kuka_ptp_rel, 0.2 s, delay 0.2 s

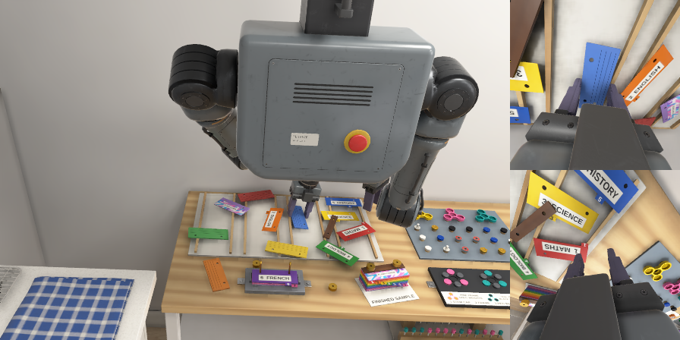R joints 7 -2 21 87 -61 -95 -8, 437 -289 849, 0 0 -100, 75 -66 0, 46. L joints 35 -13 -47 38 -41 -73 -90, 454 -47 787, 0 16 -99, -10 98 15, 50. Torso joints 558. Base. Camera -809 143 1692, 86 -2 -51, 0 -100 5

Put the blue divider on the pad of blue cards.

R: PTP_REL {A1 1.46, A2 1.41, A3 -2.35, A4 -2.64, A5 -0.28, A6 1.31, A7 -0.89}
L: PTP_REL {A1 -0.28, A2 0.28, A3 0.75, A4 1.40, A5 -1.10, A6 -1.16, A7 0.64}
L: GRIP(44.4)
